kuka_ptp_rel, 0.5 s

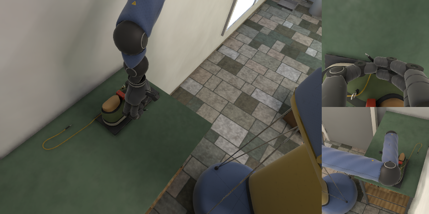R joints 96 40 -120 114 -63 -7 100, 655 -214 85, 1 1 -100, 48 87 1, 0, tips 0 -7 158, 15 6 160, -15 13 159. Torso joints 825. Base. Camera 585 218 792, -2 -54 -84, -100 -4 5

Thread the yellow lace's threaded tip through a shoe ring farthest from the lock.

PTP_REL {A1 4.96, A2 3.04, A3 -1.14, A4 0.49, A5 0.98, A6 3.03, A7 -30.32}
GRIP(0.2)
